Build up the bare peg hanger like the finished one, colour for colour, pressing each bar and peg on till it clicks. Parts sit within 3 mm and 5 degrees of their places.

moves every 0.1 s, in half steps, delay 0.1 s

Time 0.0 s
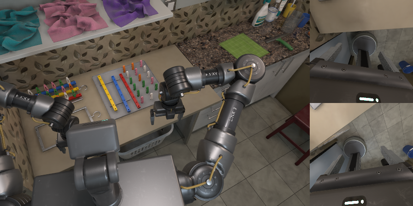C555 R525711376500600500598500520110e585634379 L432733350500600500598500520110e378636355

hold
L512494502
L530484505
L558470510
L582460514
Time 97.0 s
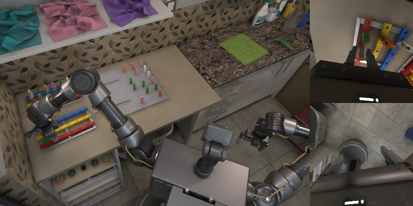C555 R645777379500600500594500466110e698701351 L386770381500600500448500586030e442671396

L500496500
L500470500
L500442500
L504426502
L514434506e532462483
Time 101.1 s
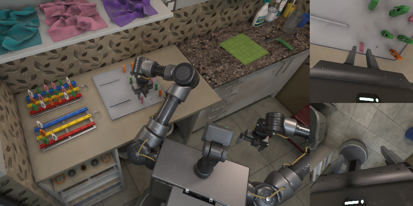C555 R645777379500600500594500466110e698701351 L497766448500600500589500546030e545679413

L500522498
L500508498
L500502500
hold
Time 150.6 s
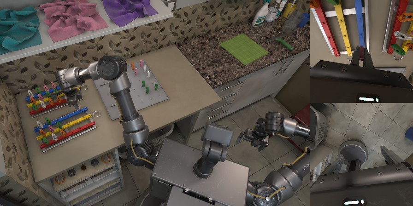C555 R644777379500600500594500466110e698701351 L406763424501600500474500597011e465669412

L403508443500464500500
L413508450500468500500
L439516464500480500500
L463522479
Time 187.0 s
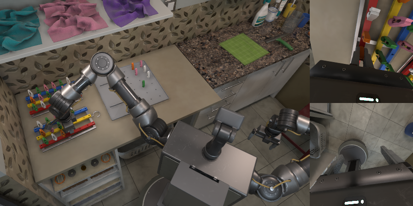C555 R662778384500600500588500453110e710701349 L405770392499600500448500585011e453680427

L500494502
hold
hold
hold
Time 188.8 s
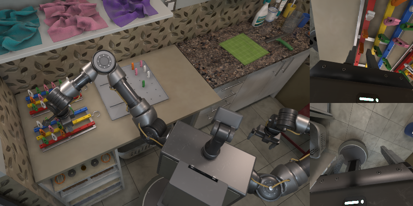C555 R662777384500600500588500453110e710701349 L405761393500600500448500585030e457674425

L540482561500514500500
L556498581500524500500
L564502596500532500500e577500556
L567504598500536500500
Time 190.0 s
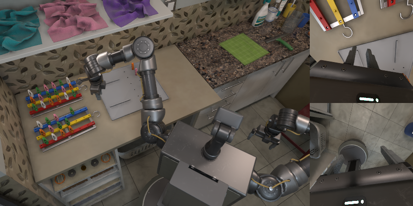C555 R662777384500600500588500453110e710701349 L439757443500600499506501600030e500672447

L567504598502536500500
L567502598502536498500
L567504598500538498500e540498499
L567504600500538498500e530490493
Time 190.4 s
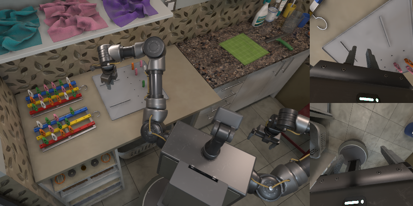C555 R662777384500600500588500453110e710701349 L452758463500600500532500595030e512675451

L567504598502536500500e526496497
L565502598502536500500
L565504598502536500500
L565504598502538500500
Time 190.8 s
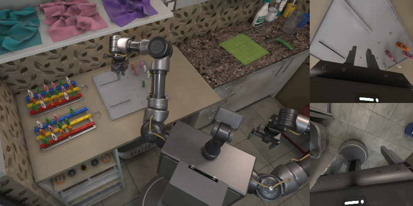C555 R662777384500600500588500453110e710701349 L466759483500600500555500583030e518675451

L565506598502538500500
L565504598500538500500
L566504596500536498500
L564504596500536498500e455532519
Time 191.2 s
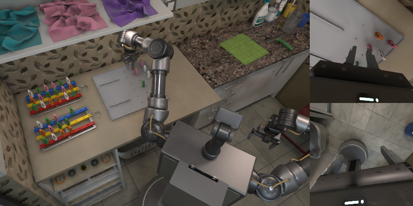C555 R662777384500600500588500453110e710701349 L479760503499600500575501566030e518680454

L560506592502534498500
L546510573502524500500
L531512551502512500500
L515510526
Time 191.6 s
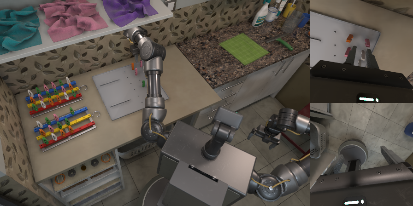C555 R662777384500600500588500453110e710701349 L491761521500600500588500547030e509688459

hold
hold
hold
hold
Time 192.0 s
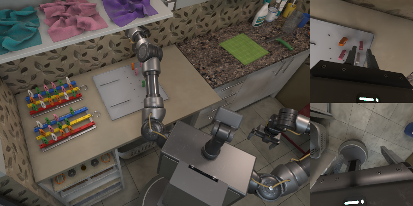C555 R662777384500600500588500453110e710701349 L493763525500600500589500546030e506691460

L498532500
L500562500
L500566500
L500544502
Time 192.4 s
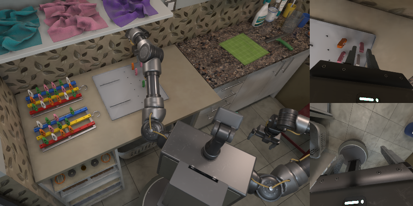C555 R662777384500600500588500453110e710701349 L493768525500600500589500546030e508694461

L498522500
L500508498
hold
hold
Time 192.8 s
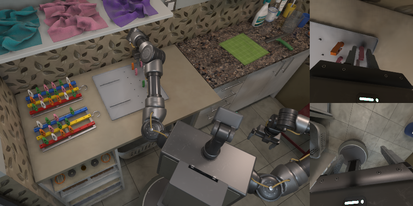C555 R662777384500600500588500453110e710701349 L493775525500600500589500546030e510697463

L500500500
L500500500500500500470
hold
hold
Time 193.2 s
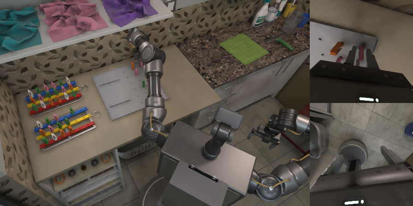C555 R662777384500600500588500453110e710701349 L493775525500600500589500546030e510697463

hold
hold
hold
L500494500
L500486500
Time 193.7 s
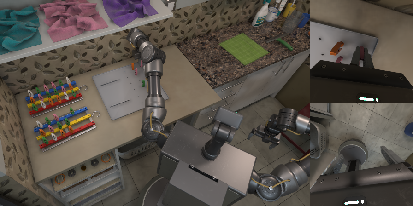C555 R662777384500600500588500453110e710701349 L493775525500600500589500546011e510697463

L494468494
L486450486
L475434473500496500500
L461428459500490500500
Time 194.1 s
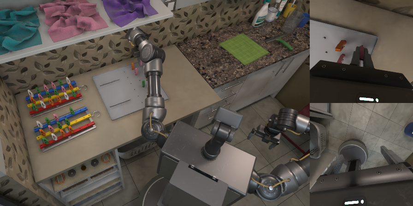C555 R662777384500600500588500453110e710701349 L492769524500600501589500546011e510694461

L447436445500480500500e501428464
L438460432498472500500e507434464
L428482424498466500500e509450470
L422492420498464500500e509466476
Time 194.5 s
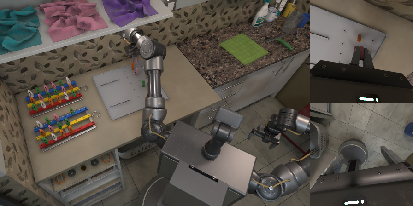C555 R662777384500600500588500453110e710701349 L483757513500600501583499557011e510681455

L420496420498462500500e501474480
L420496418500462502500e492476484
L420496418500462502500
L422494416500462500500
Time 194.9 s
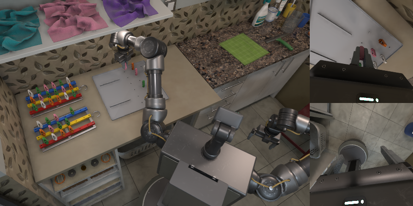C555 R662777384500600500588500453110e710701349 L467756497500600500565499576011e510675451

L420494416498462500500
L420496418498462500500
L418496418498462500500e456484483
L418496418500460500500e453482479
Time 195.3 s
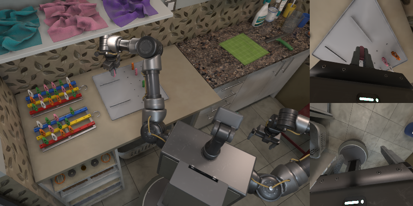C555 R662777384500600500588500453110e710701349 L451755480500600500543499590011e505671447

L420494418500462500500e449486479
L420494416498462502500e447490477
L422494418498462502500
L420496416498462500500
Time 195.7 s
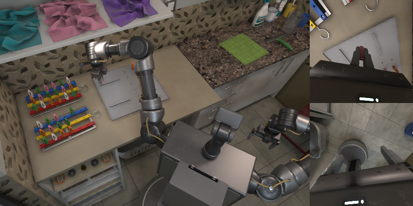C555 R662777384500600500588500453110e710701349 L437754465501600501520499598011e494668443

L420496418500462500500e435500478
L418496418500462500500e433500472
L420494418500462502500
L420494418500462500500
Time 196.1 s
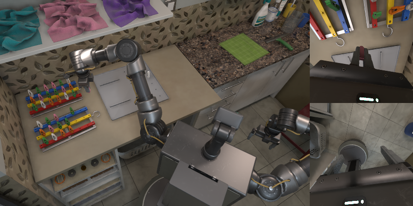C555 R662777384500600500588500453110e710701349 L421753448500600500493500600011e481667437

L420494416500462500500
L420496418500462500500
L424500422498464502500
L436506434498470502500
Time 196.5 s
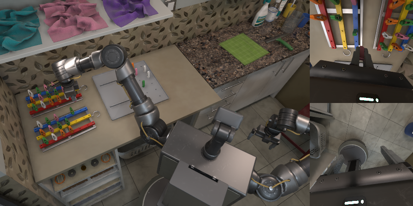C555 R662777384500600500588500453110e710701349 L405752431501600501467499594011e466667427

L451528449498478500500e448534487
L465556463500486500500e452558515
L475572477e461566529
L484566488
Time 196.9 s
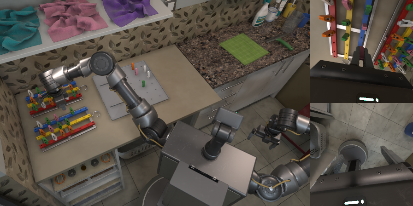C555 R662777384500600500588500453110e710701349 L393757418500600500449500586011e455674423

L494544492
L500518496
hold
hold
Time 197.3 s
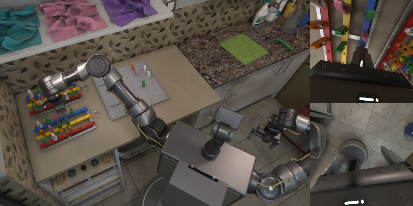C555 R662777384500600500588500453110e710701349 L390767416500600500448500586011e451681426

hold
L500504500
L502508498
L502518498
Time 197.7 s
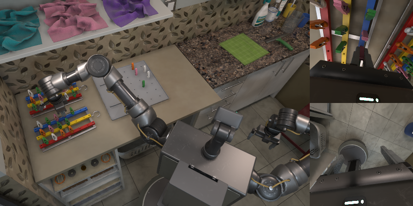C555 R662777384500600500588500453110e710701349 L390767416500600500448500586011e451681426

L500528500
L500534500
L500538500
L500536500
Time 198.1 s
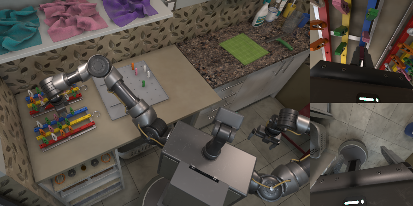C555 R662778384500600500588500453110e710701349 L391770416499600500448499586011e450683427

L500530500
L500514500
L500498500
L500496500500498498500
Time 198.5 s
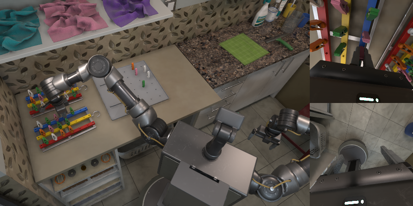C555 R662778384500600500588500453110e710701349 L391770416499600500449499586011e450683427

hold
L500494500
hold
hold
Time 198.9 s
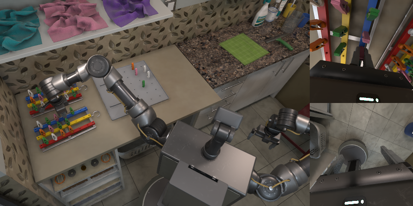C555 R662777384500600500588500453110e710701349 L391770416500600500448500585011e450683427

hold
L502500500
L502502500500500500519
hold
hold
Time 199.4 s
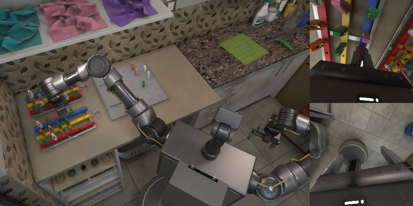C555 R662777384500600500588500453110e710701349 L390770416500600500448500585011e451683427

L500500500
L500496500
L500470500
L500442500
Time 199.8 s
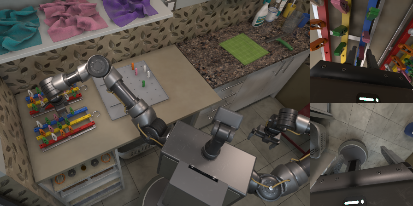C555 R662777384500600500588500453110e710701349 L391770416500600500448500585030e451683427

L504428502
L514434506500502500500
L537458525500508500500
L561482544500516500500
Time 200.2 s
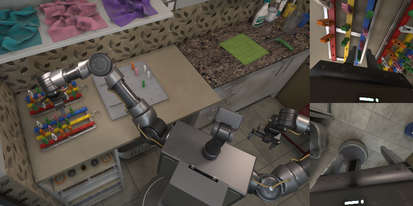C555 R662777384500600500588500453110e710701349 L392758417500600500448500585030e454676424

L582500560500528500500e576492560
L590504564500536500500
L594504566500540500500e591490554
L592502564500540500500e591484542
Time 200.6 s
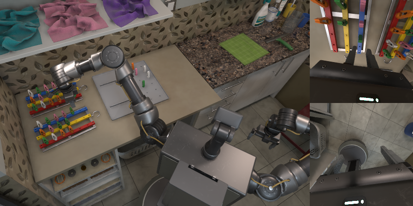C555 R662777384500600500588500453110e710701349 L406756427500600500464500593030e468674435

L594504566500540498500e591488536
L592504564500540498500
L592504566500540498500
L592504566500540500500
